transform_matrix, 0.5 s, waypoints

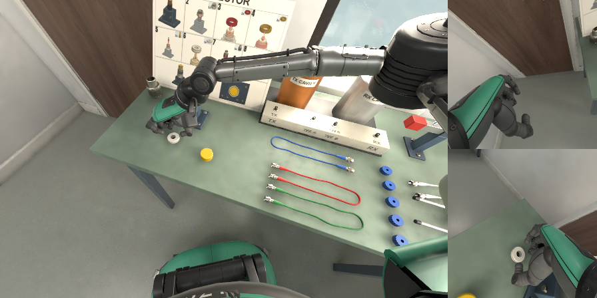R 501 63 18, 0 0 -100, 25 97 0, 29, tips 16 17 107, 16 77 107, 6 43 74, -10 40 66, -21 39 59. L 499 460 213, 0 0 -100, -100 -8 0, 29, tips 16 -16 107, 16 -77 107, 6 -43 74, -10 -40 66, -22 -39 60. Base. Camera 181 -15 421, 52 -13 -84, -17 -98 4
right matrix: -0.969 0.248 0.004 0.501 0.248 0.969 0.002 0.063 -0.004 0.003 -1.000 0.018; gripper: 0.029; thumb: 0.016 0.017 0.107; index: 0.016 0.077 0.107; middle: 0.006 0.043 0.074; ring: -0.010 0.040 0.066; little: -0.021 0.039 0.059
left matrix: 0.083 -0.997 -0.001 0.499 -0.997 -0.083 -0.003 0.460 0.003 0.002 -1.000 0.213; gripper: 0.029; thumb: 0.016 -0.016 0.107; index: 0.016 -0.077 0.107; middle: 0.006 -0.043 0.074; ring: -0.010 -0.040 0.066; little: -0.022 -0.039 0.060
base: 0.000 0.000 0.000

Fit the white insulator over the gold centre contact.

right matrix: -0.969 0.248 0.005 0.499 0.248 0.969 0.002 0.063 -0.004 0.004 -1.000 -0.003; thumb: 0.016 0.016 0.107; little: -0.021 0.040 0.058
left matrix: 0.083 -0.997 -0.001 0.499 -0.997 -0.083 -0.003 0.460 0.003 0.002 -1.000 0.214; little: -0.021 -0.039 0.060
